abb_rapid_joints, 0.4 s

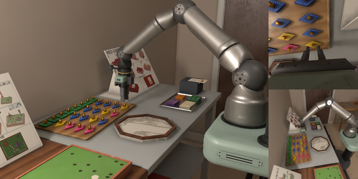R joints 26 52 19 81 -19 50 -2, 632 -152 60, 0 0 -100, -1 -100 0, 26. Torso joints 509. Camera -93 1085 526, 46 -84 -28, -88 -48 1
MoveAbsJ [26.2,51.8,18.6,81.0,-18.8,50.4,-1.8], vmax, fine, tool0;
g_MoveTo 25.7;
Set_torso [508.7];

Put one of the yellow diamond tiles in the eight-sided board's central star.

MoveAbsJ [25.7,54.1,18.0,81.0,-19.5,48.1,-2.0], vmax, fine, tool0;
